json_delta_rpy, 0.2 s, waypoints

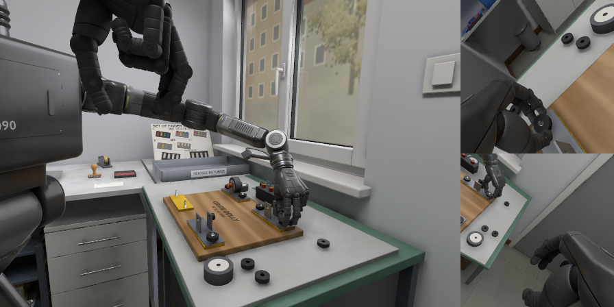R 417 -158 347, 0 0 -100, 82 58 0, 37, tips 15 21 124, 24 72 125, 6 73 125, -10 40 66, -22 39 59. L 588 262 57, 1 -1 -100, -44 90 -1, 19, tips 19 -27 124, 24 -63 126, 5 -59 125, -10 -43 56, -22 -42 51. Base. Camera 567 -385 335, -20 97 -15, 98 21 2

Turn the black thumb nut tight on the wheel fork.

{"right": {"position": {"x": -0.5, "y": -0.2, "z": 0.1}, "thumb": {"thumb_x": -0.4, "thumb_y": 0.0, "thumb_z": -0.3}, "index": {"index_x": 0.2, "index_y": -0.4, "index_z": 0.2}, "middle": {"middle_x": 0.1, "middle_y": -0.7, "middle_z": 0.0}, "ring": {"ring_x": 0.0, "ring_y": 0.1, "ring_z": 0.1}, "little": {"little_x": 0.2, "little_y": 0.0, "little_z": -0.4}}, "left": {"position": {"x": -2.4, "y": -0.3, "z": -0.2}, "rotation": {"roll": 0.2, "pitch": 0.5, "yaw": -7.0}, "grip": 0.05, "thumb": {"thumb_x": -4.8, "thumb_y": -27.9, "thumb_z": -10.0}, "index": {"index_x": -3.5, "index_y": 17.0, "index_z": -6.0}, "middle": {"middle_x": 0.7, "middle_y": 11.6, "middle_z": -5.6}, "ring": {"ring_x": 0.0, "ring_y": 0.3, "ring_z": -0.1}, "little": {"little_x": 0.4, "little_y": 0.0, "little_z": 0.1}}}
